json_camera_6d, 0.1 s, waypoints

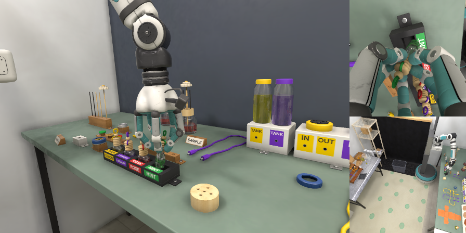R -32 73 477, 6 98 21, -93 -2 36, 19, tips 0 -15 144, 11 0 142, 0 16 142, -20 10 146, -18 -11 147. Base. Camera 249, -5 -98 -21
{"arm": {"position": [-0.032, 0.073, 0.477], "rotation": [-0.351, 0.220, -0.910, -0.934, -0.018, 0.356], "gripper": 0.019, "thumb": [0.000, -0.015, 0.144], "index": [0.011, 0.000, 0.142], "middle": [0.000, 0.016, 0.142], "ring": [-0.020, 0.010, 0.146], "little": [-0.018, -0.011, 0.147]}, "base": [0.000, 0.000, 0.000]}

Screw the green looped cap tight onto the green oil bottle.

{"arm": {"position": [-0.038, 0.087, 0.478], "rotation": [-0.347, 0.217, -0.912, -0.936, -0.026, 0.350], "gripper": 0.003, "thumb": [0.000, -0.008, 0.141], "index": [0.002, -0.001, 0.138], "middle": [0.002, 0.003, 0.138], "ring": [-0.002, 0.003, 0.139], "little": [-0.004, -0.001, 0.138]}, "base": [0.000, 0.000, 0.000]}
